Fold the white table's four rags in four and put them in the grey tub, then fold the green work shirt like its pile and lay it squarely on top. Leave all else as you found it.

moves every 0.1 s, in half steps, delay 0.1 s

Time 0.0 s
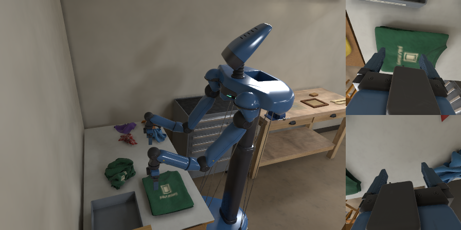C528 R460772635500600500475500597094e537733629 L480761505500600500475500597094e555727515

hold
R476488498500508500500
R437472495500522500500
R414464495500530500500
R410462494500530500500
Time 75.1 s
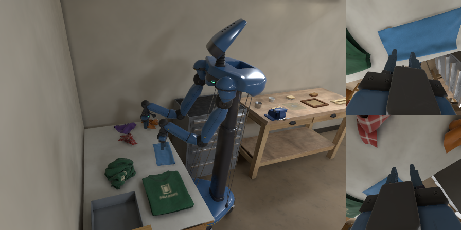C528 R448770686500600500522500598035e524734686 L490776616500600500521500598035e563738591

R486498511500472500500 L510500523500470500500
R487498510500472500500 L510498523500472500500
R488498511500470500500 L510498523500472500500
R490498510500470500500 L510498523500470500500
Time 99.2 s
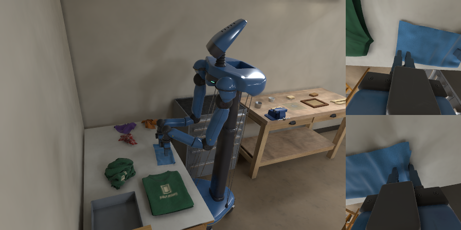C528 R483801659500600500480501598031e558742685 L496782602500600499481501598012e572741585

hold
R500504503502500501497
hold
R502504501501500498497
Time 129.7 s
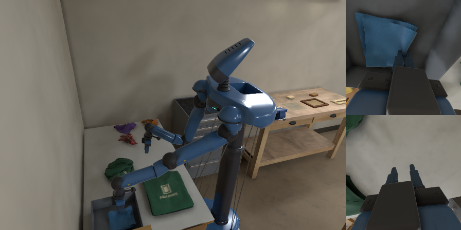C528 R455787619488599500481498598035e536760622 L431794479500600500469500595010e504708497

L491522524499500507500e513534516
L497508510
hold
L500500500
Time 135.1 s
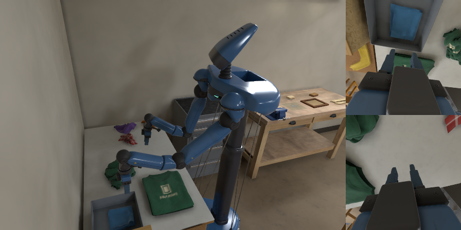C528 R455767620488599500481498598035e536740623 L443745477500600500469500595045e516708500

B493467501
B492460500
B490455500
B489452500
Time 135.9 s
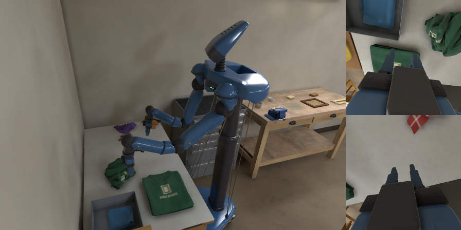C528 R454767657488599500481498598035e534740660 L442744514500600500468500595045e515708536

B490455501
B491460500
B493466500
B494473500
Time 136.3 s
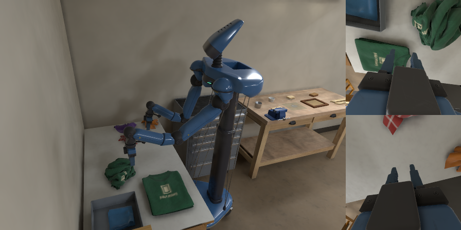C528 R453767678488599499481498598035e533740681 L441744535500600499468501595045e515708557

B496482500
B498491500
hold
hold
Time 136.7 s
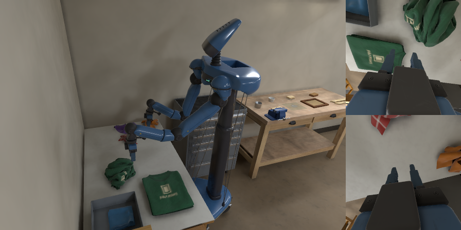C528 R452767687488599499481499598035e533740689 L441744544500600499468501595045e514708566

hold
hold
hold
hold
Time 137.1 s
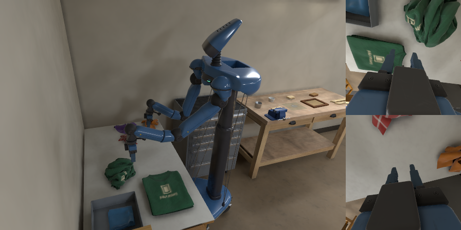C528 R452767685488599500481498598035e533740689 L441745543500600500468500595045e514708565

hold
hold
hold
hold
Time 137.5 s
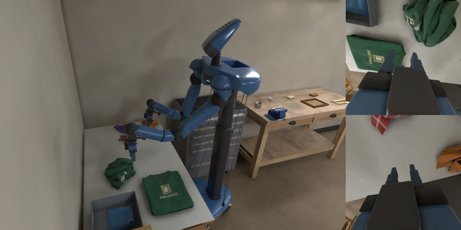C528 R452767686488599499481498598035e533740689 L441744544500600500468500595045e514708566

R489500494500508497505 L529510505496502512500
R477502487499518494500 L558520514492504522500
R474502481499522492500 L576524515494504521500
R475502480499522492500 L578524512496504515500
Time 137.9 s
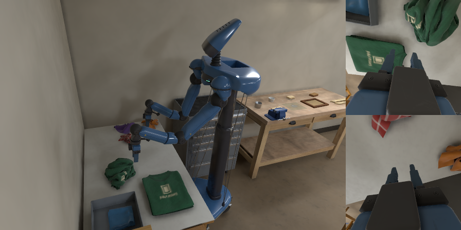C528 R450767684490600500487499599035e530739689 L447747545492600497469500595045e523718568

R475504480499522494500 L579524510497506510500
R475506480499522494500 L578522509495506509500
R476506478498522493500 L575520509495504509500
R476506478498522493500 L575518509497504507500
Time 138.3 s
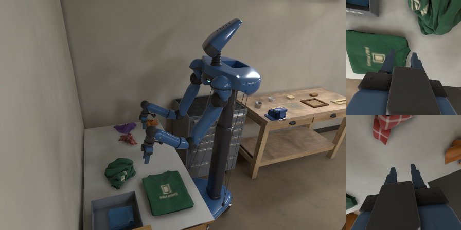C528 R444768680496600501504499600040e522736687 L464752547482598494473501596045e542732573

R478508480499526494500 L575514509496504505500
R481508479500530497500 L575512506
R481508479500530500500 L573512502
R480510476499530502500 L571514501498498499500
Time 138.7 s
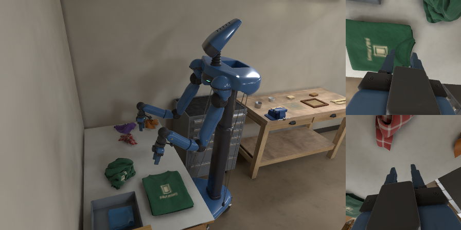C528 R439770675501600500524499597040e515733685 L481755549477597492475502597045e559739577

R480510476499530502500 L571512501
R482512478500530500500 L571510501498500499500
R482512478500532500500 L571508498
R485514477500532500500 L569508494497500497500
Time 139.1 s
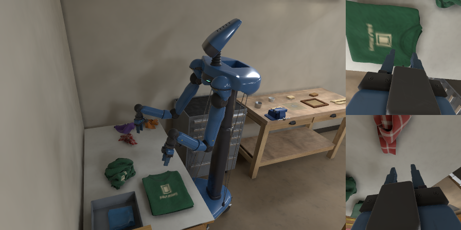C528 R435773670501600500546500589040e512731683 L496758549477597491475503597045e573742582

R486516476500530503500 L566506494
R488516477500528503500 L565504493497500497500
R493510484500520500500 L543502494
hold
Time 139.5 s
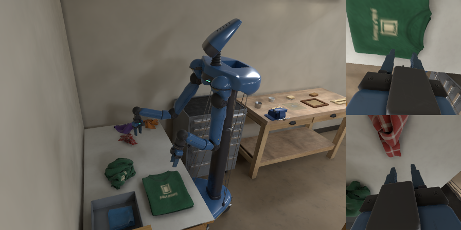C528 R432776665500600500566500576040e509729681 L511759548478597489475506597045e585742587

L502500501
hold
R500500500500500500496
R497500500500510500500
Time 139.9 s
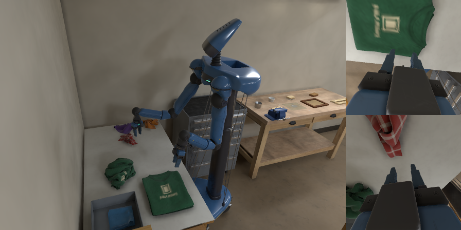C528 R431777664500600500568500573040e509729680 L513759548479597488475506597045e586742588

R494502501500524500500
R493504502499530502500
R492506501499530502500
R493508502500530500500
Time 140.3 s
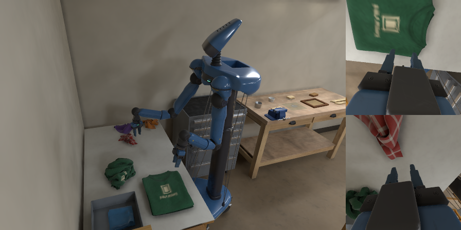C528 R430777664500600500578500562036e508728680 L513759548479597488475506597045e586742588

R494510501500532500500
R494514501500532500500
R494516501500530500500
R494518501500530500500
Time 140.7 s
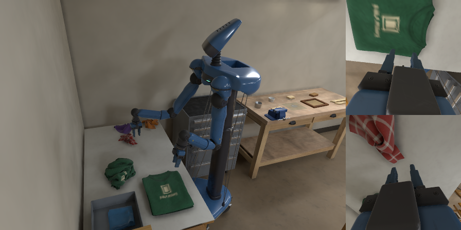C528 R429780664500600500591500542036e507728680 L513759548479597488475506597045e586742588

R496520499500530500500
R497522500500530500500
R497524500500530503500
R497524500500530503500
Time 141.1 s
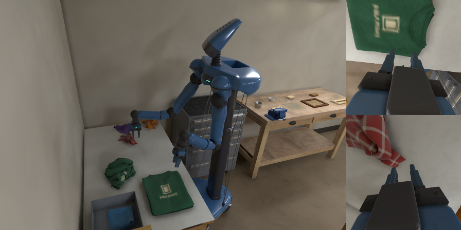C528 R428785664501600500598499520036e506727680 L513759548479597488475506597045e586742588

R500526500500530500500
R500530500500528500500
R500534500500522500500
R500546500500512500500
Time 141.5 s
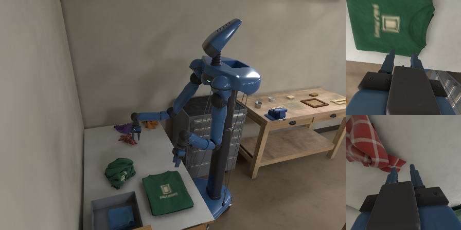C528 R427791664500600500600500497036e506727680 L513759548479597488475506597045e586742588

R500556500
R500542500
R500516500
hold
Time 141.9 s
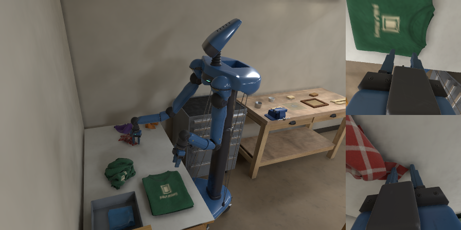C528 R427801664500600500600500491036e504726680 L513759548479597488475506597045e586742588

hold
hold
R502502501500500500497
hold
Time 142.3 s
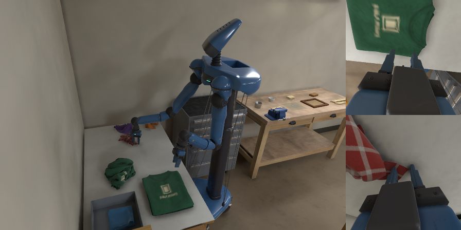C528 R427801664499600500600501491036e504726680 L513759548479597488475506597045e586742588

hold
R503502500498500499497
hold
R502504501500500497497
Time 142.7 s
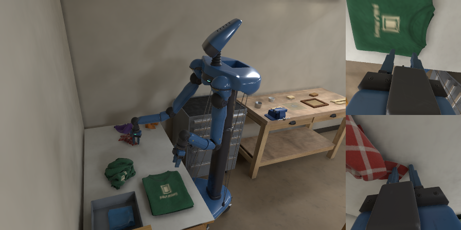C528 R427801664499600500600501491031e504726680 L513759548479597488475506597045e586742588

hold
R503506500500500500497
hold
R504504501500500497497
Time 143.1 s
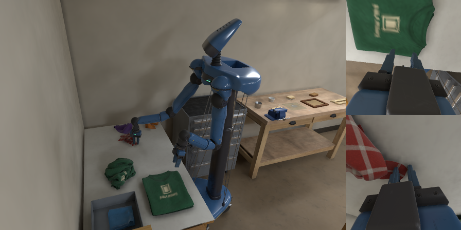C528 R427801664499600500600501491025e504726680 L514759548479597488475506597045e586742588

hold
R504506501500498497497
hold
R504504501498500499497
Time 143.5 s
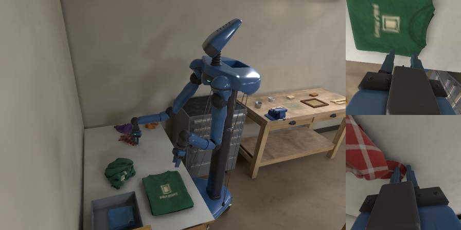C528 R427801664499600500600501491019e504726680 L513759548479597488475506597045e586742588

hold
R503506500500500497497
hold
R504504501501500498497
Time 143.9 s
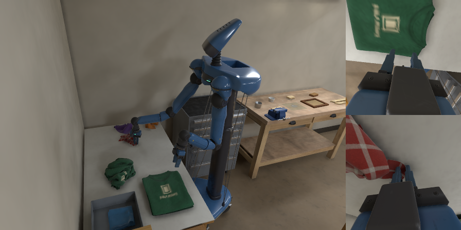C528 R427801664499600500600501491014e504726680 L514759548479597488475506597045e586742588

hold
R503506500498500499497
hold
R504504501498500499497
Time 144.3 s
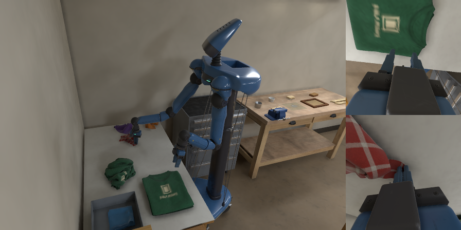C528 R427801664499600500600501491006e504726680 L513759548479597488475506597045e586742588

hold
hold
R502506501
R500506500
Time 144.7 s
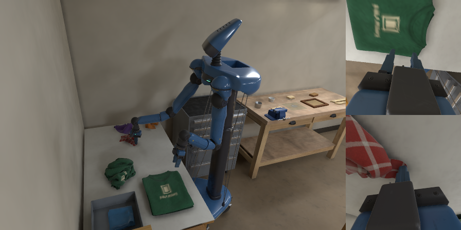C528 R427801664499600500600501491000e504726680 L513759548479597488475506597045e586742588

R499504502
R496504502
R493506502
R493506502
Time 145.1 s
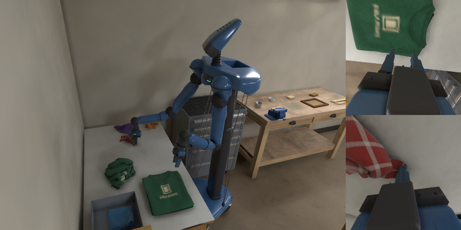C528 R426801664499600500600501491000e503725680 L514759548479597488475506597045e586742588

R494504501
R494504501
hold
R497506500
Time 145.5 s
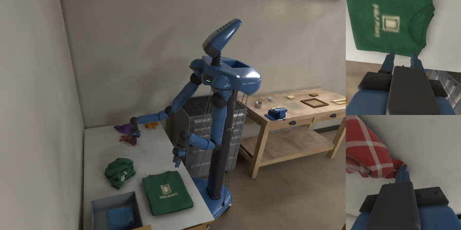C528 R425801665499600500600501491000e502724680 L514759548479597488475506597045e586742588

hold
hold
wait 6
R505478497
R512456492501498498500
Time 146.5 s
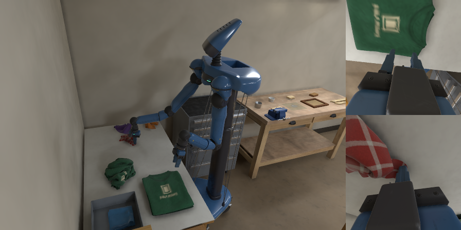C528 R424801665499600500600501491000e501724680 L514759548479597488475506597045e586742588

R512444489
R513442490
R513440490
R513446490500498497500
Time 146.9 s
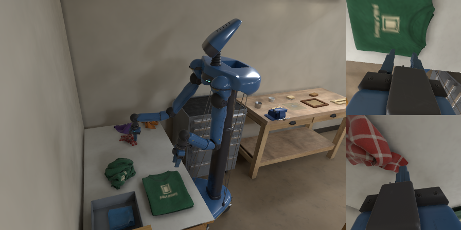C528 R427790663499600500600501491000e505726679 L513759548479597488475506597045e586742588

R506468492
hold
R500500500
hold
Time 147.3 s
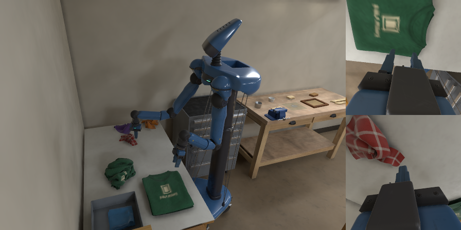C528 R428783661501600500600500492000e506727679 L513759548479597488475506597045e586742588

R499502502500502500540
R486514504500502500540
R472528506499500502540
R472536506499500502540
